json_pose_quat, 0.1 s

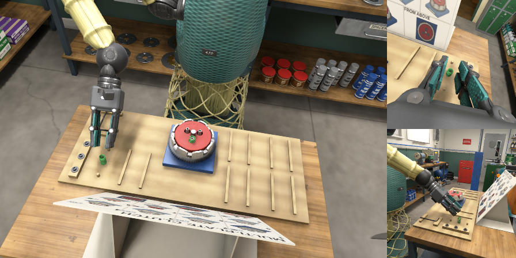R 753 -201 88, 77 11 -63, 15 -99 0, 27. Camera 1171 104 752, -62 -8 -78, -23 97 8
{"arm": {"position": [0.753, -0.201, 0.088], "rotation": [0.030, -0.899, -0.067, -0.431], "gripper": 0.027}}

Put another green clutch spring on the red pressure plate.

{"arm": {"position": [0.769, -0.201, 0.075], "rotation": [0.030, -0.899, -0.067, -0.432]}}
